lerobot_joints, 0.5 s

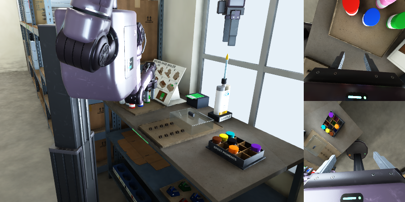R joints 164 -5 -137 89 -30 75 -166, 443 28 541, 0 0 -100, 0 -100 0, 110. L joints -1 10 86 93 7 -104 63, 86 653 98, 0 0 -100, 40 92 0, 56. Torso joints 814. Base. Camera 325 -746 608, -15 93 -35, 99 16 1
{"right_j1.pos": 164.0, "right_j2.pos": -4.6, "right_j3.pos": -137.1, "right_j4.pos": 88.7, "right_j5.pos": -29.5, "right_j6.pos": 74.5, "right_j7.pos": -166.1, "right_grip.pos": 100, "left_j1.pos": -0.7, "left_j2.pos": 10.2, "left_j3.pos": 86.3, "left_j4.pos": 93.5, "left_j5.pos": 6.8, "left_j6.pos": -103.7, "left_j7.pos": 63.3, "left_grip.pos": 51, "t1.pos": 814.1, "forward.pos": 0.0, "left.pos": 0.0, "turn_left.pos": 0.0}

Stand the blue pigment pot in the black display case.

{"right_j1.pos": 164.0, "right_j2.pos": -4.5, "right_j3.pos": -137.3, "right_j4.pos": 88.7, "right_j5.pos": -29.5, "right_j6.pos": 74.5, "right_j7.pos": -166.2, "right_grip.pos": 100, "left_j1.pos": -3.5, "left_j2.pos": 24.3, "left_j3.pos": 95.5, "left_j4.pos": 74.3, "left_j5.pos": 9.4, "left_j6.pos": -98.5, "left_j7.pos": 63.5, "left_grip.pos": 51, "t1.pos": 814.1, "forward.pos": 0.1, "left.pos": -0.1, "turn_left.pos": 0.0}
